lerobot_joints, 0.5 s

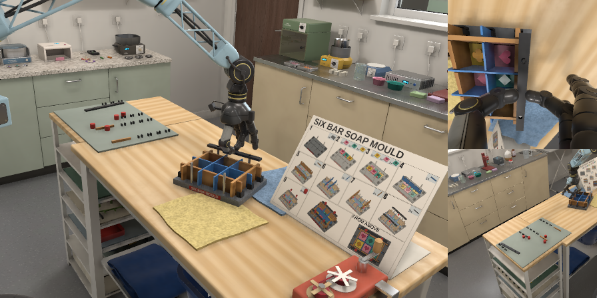R joints 36 58 -6 73 6 49 -44, 692 -526 96, -1 -2 -100, 100 2 -1, 10, tips 0 -19 158, 30 95 176, 0 15 160, -30 95 176. Torso joints 628. Camera -442 -1201 681, 77 49 -40, 55 -83 5
{"j1.pos": 35.8, "j2.pos": 58.3, "j3.pos": -6.3, "j4.pos": 73.2, "j5.pos": 5.6, "j6.pos": 48.6, "j7.pos": -44.1, "grip.pos": 7, "thumb_x.pos": 0.0, "thumb_y.pos": -18.6, "thumb_z.pos": 158.2, "index_x.pos": 30.3, "index_y.pos": 95.1, "index_z.pos": 176.2, "middle_x.pos": 0.0, "middle_y.pos": 14.8, "middle_z.pos": 160.3, "ring_x.pos": -30.3, "ring_y.pos": 95.2, "ring_z.pos": 176.4, "t1.pos": 627.7}

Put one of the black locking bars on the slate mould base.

{"j1.pos": 35.9, "j2.pos": 59.6, "j3.pos": -6.2, "j4.pos": 72.9, "j5.pos": 5.7, "j6.pos": 47.5, "j7.pos": -44.1, "grip.pos": 6, "thumb_x.pos": 0.0, "thumb_y.pos": -19.6, "thumb_z.pos": 158.2, "index_x.pos": 30.3, "index_y.pos": 94.7, "index_z.pos": 176.4, "middle_x.pos": 0.0, "middle_y.pos": 15.9, "middle_z.pos": 160.2, "ring_x.pos": -30.3, "ring_y.pos": 95.1, "ring_z.pos": 176.4, "t1.pos": 627.7}
